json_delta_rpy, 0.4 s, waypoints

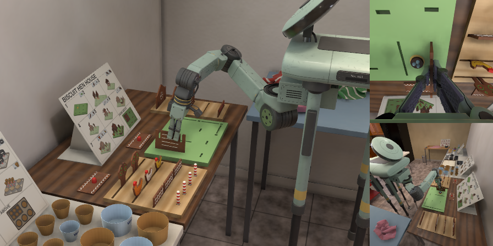R 603 145 90, 21 1 -98, -3 100 1, 6. Base. Camera 57 1610 926, 29 -85 -45, -95 -33 1

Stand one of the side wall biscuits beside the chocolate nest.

{"arm": {"position": {"x": 2.9, "y": 0.4, "z": -6.7}, "rotation": {"roll": -0.1, "pitch": 1.7, "yaw": 0.3}, "grip": 0.06}, "base": {"forward": -0.1, "left": -0.1, "turn_left": 0.0}}
